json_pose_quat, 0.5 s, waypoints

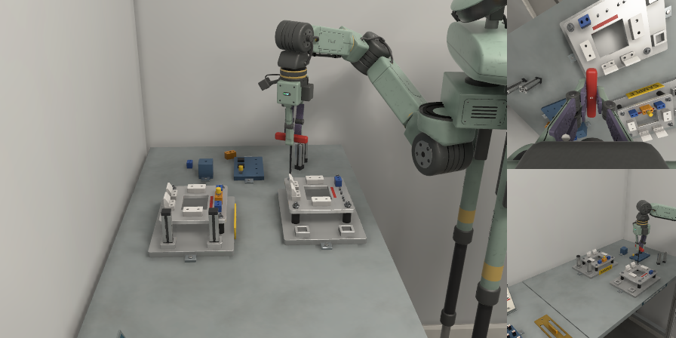R 594 23 171, 1 -1 -100, 28 96 -1, 14. Base. Camera 527 1350 669, 11 -91 -40, -99 -12 -1
{"arm": {"position": [0.594, 0.023, 0.171], "rotation": [0.005, 0.139, 0.990, -0.003], "gripper": 0.014}, "base": [0.000, 0.000, 0.000]}

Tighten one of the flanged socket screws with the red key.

{"arm": {"position": [0.594, 0.023, 0.166], "rotation": [0.000, 0.648, 0.762, 0.002], "gripper": 0.000}}
